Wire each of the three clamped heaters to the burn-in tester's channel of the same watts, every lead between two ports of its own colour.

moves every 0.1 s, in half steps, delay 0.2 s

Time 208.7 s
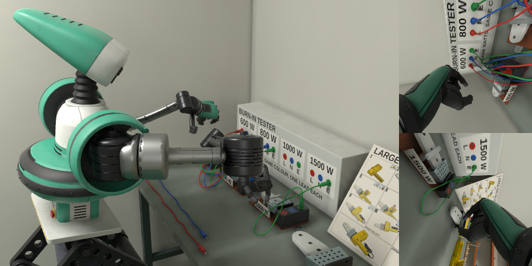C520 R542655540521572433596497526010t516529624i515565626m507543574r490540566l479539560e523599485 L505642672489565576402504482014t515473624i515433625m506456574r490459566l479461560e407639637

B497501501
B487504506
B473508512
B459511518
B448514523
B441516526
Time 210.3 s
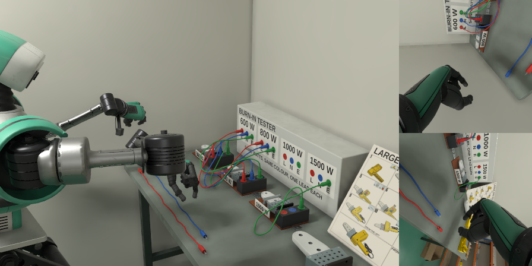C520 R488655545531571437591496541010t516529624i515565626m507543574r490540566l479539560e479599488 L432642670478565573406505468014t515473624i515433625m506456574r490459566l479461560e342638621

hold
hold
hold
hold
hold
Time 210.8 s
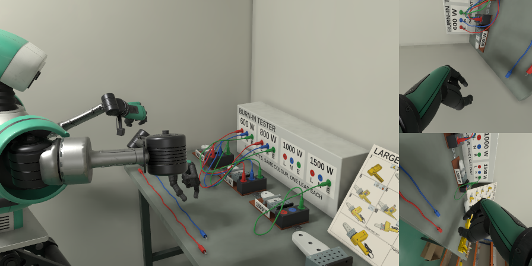C520 R489655546531571437591497541010t516529624i515565626m507543574r490540566l479539560e479599488 L433642670478565573406504467014t515473624i515433625m506456574r490459566l479461560e342638621

R500500500
R501500498 L500504500t500498500i500502500
R514514491498500499500e500492500 L509528509500498500500t500497500i500503500m500500499
R529530484495502496500e501486498 L517558517500496500500t501494499i501507499m500500497r500500497l500500497
R533550482494502495500e497486510 L525588523498494499500t500499500i500501500m500501500r500501500l500501500
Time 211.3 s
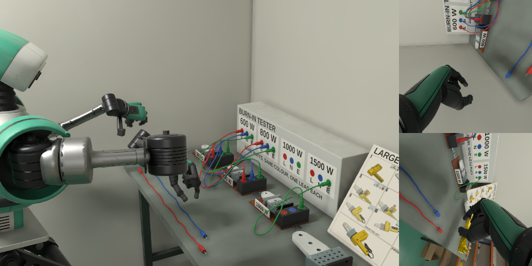C520 R490655546530571437591497541010t516529624i515565626m507543574r490540566l479539560e479599488 L433642670478565573406504467013t515473624i515434625m506456574r490459566l479461560e342639621

R528564486492502494500e496502519 L524604525500492497500m500500501l500500501
R520566490495502494500e495518521 L519604519500492497500m500500502r500500502
R509564494496500495500 L511598513501492498500
R504550498 L507576508501496498500i499499500
R501540498 L503560502
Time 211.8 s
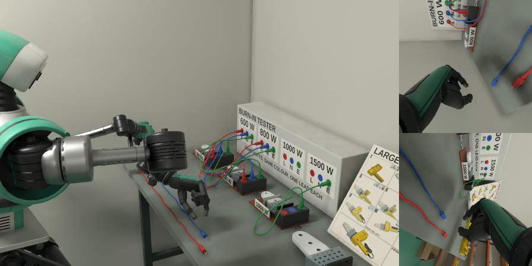C520 R497670542532566432592495539010t516529624i515565626m507543574r490540566l479539560e479598491 L439666676473565571408505461009t515471624i516436625m506456574r490460566l479461560e346644617

R501522498 L500532500
R500508500500500500500 L498512499
L500500500500500500500
hold
hold
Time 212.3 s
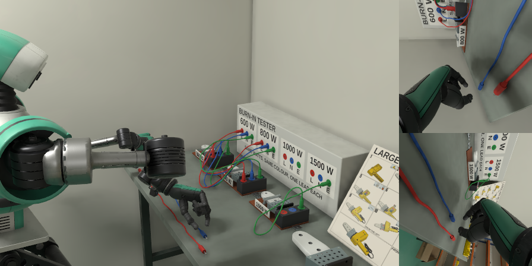C520 R497677542533565432592495539010t516529624i515565626m507543574r490540566l479539560e478603493 L439677676473565571408506460010t515471624i515435625m506456574r490460566l479461560e347647614

R500514510 L504520498
R503528520 L508540499
R504536518 L508548499
R504532508 L504536501
R502526501 L500526500
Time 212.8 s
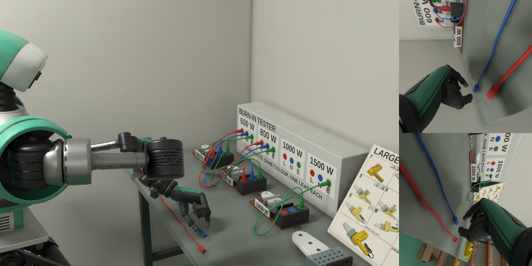C520 R498680544533565432592495539010t516529624i515565626m507543574r490540566l479539560e477605495 L440682676473565571409505460010t515471624i515435625m506456574r490460566l479461560e349648613

R498518499 L498518499
hold
Rt500499501
R501502498 L500502500
hold
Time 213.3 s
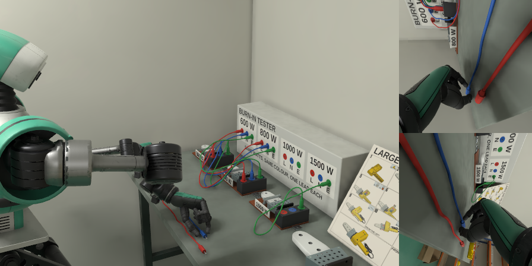C520 R498685545533565432592495539009t514530624i515565626m507543574r490540566l479539560e476609497 L441687676473565571408505460010t514471624i515435625m506456574r490460566l479461560e350650611

Rt501502500i500497500 L500502500t501499501i500503500
R501506498t502505500i501494500 L500504500t502496500i501505500
R503508500 L499508502t502496500i501505500
R503508500t502505500i501494500 Lt502495500i501505500
R501508498t502506500i501493500 Lt502495500i500505500
Rt502506500i501492500 Lt502495500i500506500
Rt502502500i501492499 Lt502494500i501507500
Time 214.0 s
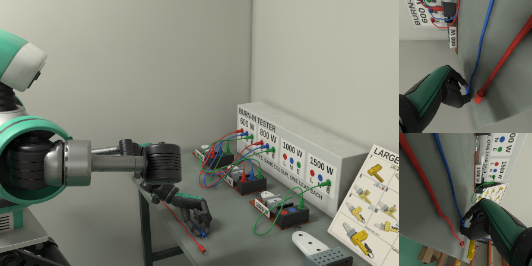C520 R498685545533565432592494539004t513533625i515561626m507543574r490540566l479539560e475609497 L441687676473565571408506460005t513468624i516439626m506456574r490460566l479461560e350650611

Rt502510496i502487495m500500499r500500499l500500499 Lt502494498i501508497l500500499
Rt504519492i504478490m500500497r500500497l500500497 L500508503t503485495i503516493m500500497r500500497l500500497
Rt505527489i506471486l501500497 Lt505476490i505525488l501500497
Rt504524490m500500497r500500497 Lt504475490i505527487m500500497r500500497
R497506498t503521492i505474489m500500497r500500497l501501497e500494500 L498504499t504478491i505525489m500500497r500500497l501499497
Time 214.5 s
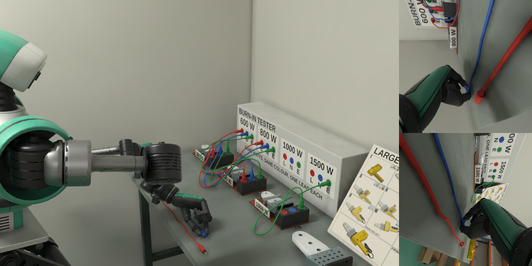C520 R498685545534565432592494539000t514536624i515559627m507543573r490540565l479539559e475609497 L441687676473565571408506460001t513465624i516442626m506456574r490460565l478461559e350650611

R497488500t503517494i504478491m500500497e503486500 L500486497t504482494i504521492m500500497
R496464502t503514495i504480492m500500497r500500497l500500498e506476495 L502462494t503485495i503518493m500500497r500500497l500500498
R495434514t502510497i502485495m500500497r500501497l500500498e506466495 L505434486t503489497i501513495m500500497r500500497l500500498
R491418523t501506498i500491497m500500497l500500498e503460502 L509418477t504494498i498508497m500500497l500500498
R487420528t501505499i499493498m500501498r500501498l500501499e500462507 L510418473t505495499i500506498m500500497r499499498l500499498
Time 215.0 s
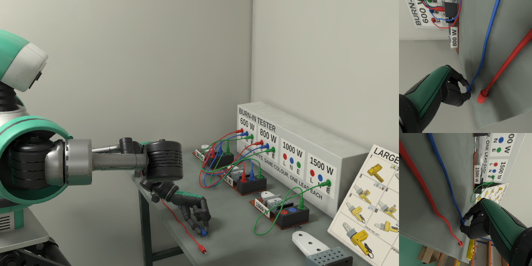C520 R498683545533565432592495539000t514536624i517558626m507543568r490540561l479540554e476607497 L441685676473565571408505460000t512464624i520443626m506456569r490460561l479460555e349649612

R487432528m500501500r500501499l500501500e497470515 L512432474t504495499m500500499r499498500l500499500
R493458520i501494498r500501501l500501501 L509458481t502494499i500505499m500500501
Rm500500502 Lt501493498r500500501l500500502
Rl500500501 Lt500493498m500500502r500500501
hold
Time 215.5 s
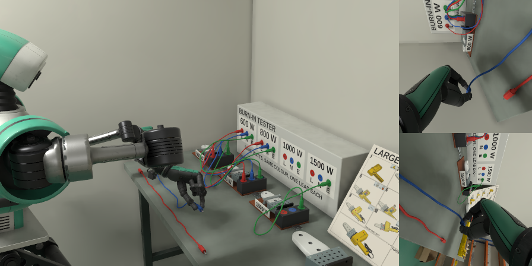C520 R495665551533566432592495540002t514534625i516557626m507544566r490542558l478541553e476598499 L443667670473565571408506460002t515466625i516443626m506456566r490458559l478459553e351647614

hold
L500500500
R499486502513504502500 L506482492498506499500
R498460503537512507500 L515452479500518497500
R498444506557516510500 L529428457500536493500
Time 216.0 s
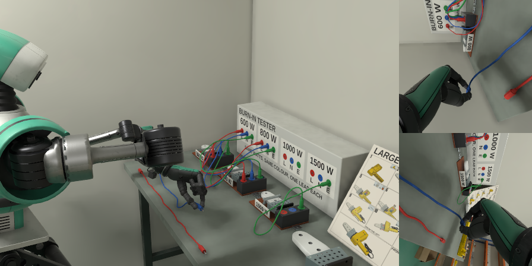C520 R496665551533565432592495539002t514534625i516558626m507544567r490542560l478541554e476598499 L443667670473565571408505460001t515465625i516442627m506456568r490458560l478459554e351647614

R496446509565518510500 L544424433500552490500
R492456514565520510500e513492435 L554432418498562489500e475478521
R491462519563520512500e509496440 L560442415498566489500t500495499i501507498r500500501
R491466526565520513500e507504443 L561452416498562489500
R488470531566520511500e504512451 L563456417498556489500t500494498i501508497r500500499
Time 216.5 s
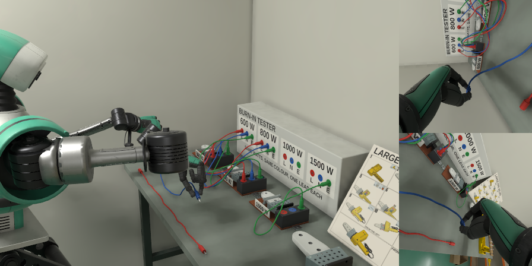C520 R494655554520591465597487523002t514534625i516558626m507544567r490542560l478541554e480596484 L453652657502567575401511493001t514465625i516442627m506456568r490458560l478459554e347643617

R485472538553516509500 L558464424497542490500t500492498m500500499l501500499
R481474546534510505500 L550470438499522494500t501491497i501508497m500500498
R484482543516504502500 L535484459500508497500t501493498i501507498
L517492480t502494499i501505499
R498498506 L504498495498502499500m500500501
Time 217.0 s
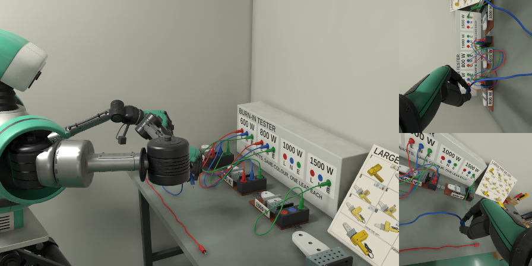C520 R491648563510599508599489503002t514534625i516558626m507544567r490542560l478541554e481597476 L468642638536566566407519532002t513466625i516443626m506456567r490459560l479459554e350640620

R498498499 Lt502494498r500500501l500500501
Li501506498
hold
hold
B503500496
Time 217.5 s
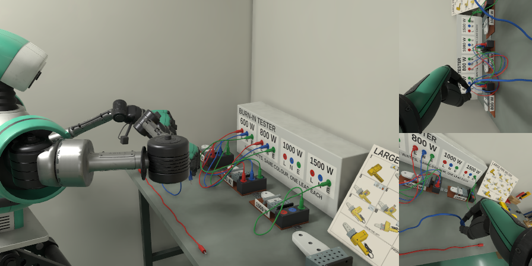C520 R489646568510599512599490502002t514534625i516558626m507544567r490542560l478541554e481597478 L471640634538566565408520534002t513466624i516442626m506456567r490459560l478459554e352640619

B509500491
B515500484
B521500478
B526500471
B531499467
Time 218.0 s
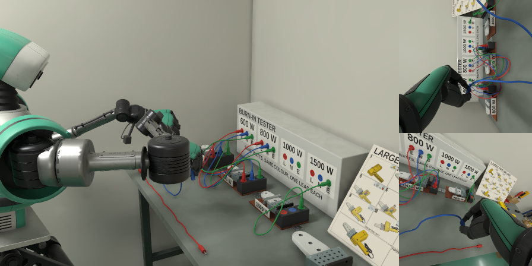C520 R492646567511599512599489499002t514534625i516558626m507544567r490542560l478541554e482597477 L476640634540566564409520536002t513466624i516443626m506456567r490459560l478459555e357640621

B534499463
B537499460
B539499457
B540499456
B540499455
